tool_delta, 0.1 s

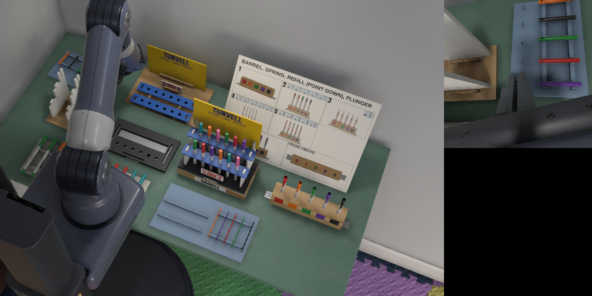R -343 1650 1196, -63 77 13, 20 0 98, 3. Base. Camera 1689, 3 86 51, 100 -4 0

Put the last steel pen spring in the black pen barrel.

R508499472498499502497
